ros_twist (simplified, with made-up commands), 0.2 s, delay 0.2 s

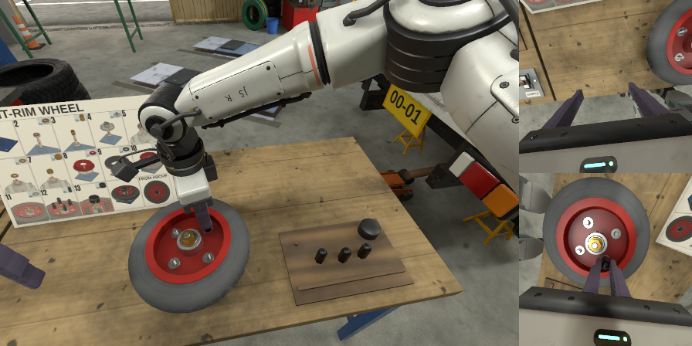R 438 60 936, 0 -1 -100, 97 23 0, 18. L 329 360 1003, 0 0 -100, 1 -100 0, 104. Base. Camera 149 -14 1364, 68 -11 -72, -16 -99 0

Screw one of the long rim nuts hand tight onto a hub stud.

right_twist: {linear: {x: 0.000, y: 0.000, z: 0.000}, angular: {x: 0.00, y: 0.02, z: 0.03}}
right_gripper: {position: 0.029}
left_twist: {linear: {x: 0.000, y: 0.000, z: 0.000}, angular: {x: 0.00, y: 0.00, z: 0.00}}
left_gripper: {position: 0.104}
cmd_vel: {linear: {x: 0.000, y: 0.000}, angular: {z: 0.00}}
